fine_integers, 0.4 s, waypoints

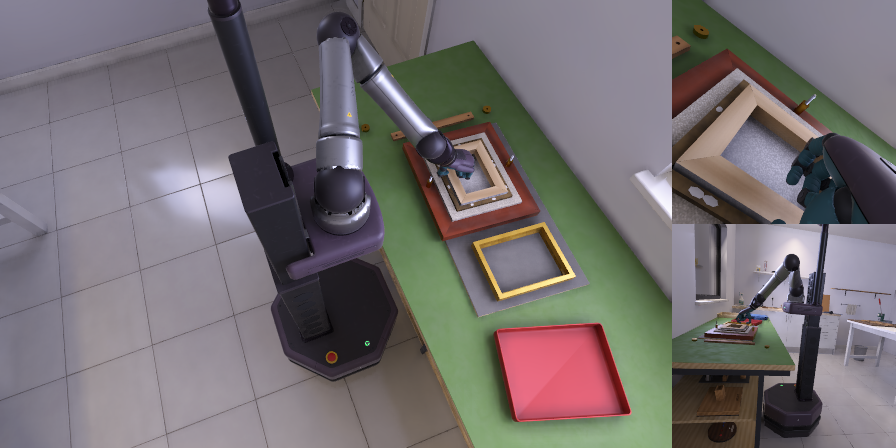R 457 91 904, 0 0 -100, 99 -10 0, 21, tips 17 22 106, 17 71 108, 6 43 74, -10 40 66, -21 39 59. Base. Camera -83 -459 1989, 12 43 -90, 94 -35 -4
45674,9073,90379,23289,21056,40,2052,1669,2174,10641,1684,7129,10784,623,4324,7449,-975,4007,6623,-2105,3947,5921,0,0,0

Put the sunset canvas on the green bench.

45687,9053,89476,23280,21065,-5,2049,1622,2202,10646,1691,7147,10813,622,4329,7489,-1039,4009,6612,-2159,3946,5893,-4,4,4
